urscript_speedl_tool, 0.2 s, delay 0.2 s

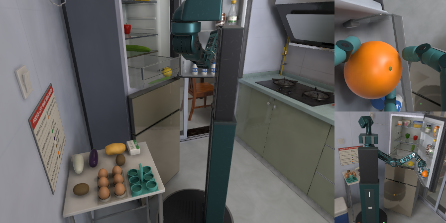R 443 334 1604, 29 93 20, -70 35 -63, 69, tips 0 -52 152, 23 13 149, -44 25 152. Base. Camera 1529, -1 42 91, 100 2 0

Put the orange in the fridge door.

speedl(in_tool([0.004, 0.031, 0.121, -0.08, -0.11, 0.02]), a=5)
rq_move(162)
set_thumb([0.000, 0.000, 0.000])
set_index([0.000, 0.000, 0.000])
set_middle([0.000, 0.000, 0.000])
set_base([0.000, 0.000, 0.00])
